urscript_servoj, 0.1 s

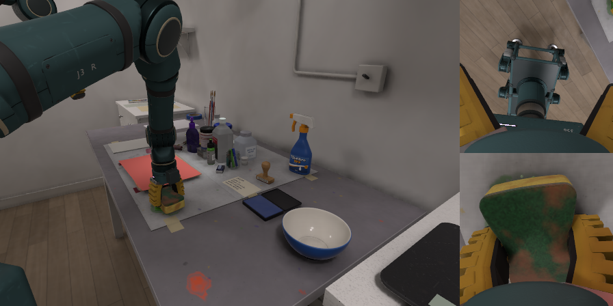R joints 9 59 7 91 -45 38 -22, 594 -182 27, 0 0 -100, 81 -59 0, 50. L joints -29 28 -10 100 -16 60 30, 516 49 327, 0 0 -100, 0 -100 0, 87. Torso joints 107. Camera -16 -501 427, 91 19 -36, 21 -98 0
servoj([0.1609, 1.0221, 0.1197, 1.5806, -0.7874, 0.6656, -0.3818]) # right
rq_move(109) # right
servoj([-0.5136, 0.4940, -0.1667, 1.7427, -0.2856, 1.0559, 0.5215]) # left
rq_move(1) # left
set_torso([0.107])

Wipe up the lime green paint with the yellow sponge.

servoj([0.1275, 1.0009, 0.0967, 1.6533, -0.8016, 0.6237, -0.3252]) # right
rq_move(119) # right
servoj([-0.5132, 0.4966, -0.1665, 1.7400, -0.2852, 1.0565, 0.5211]) # left
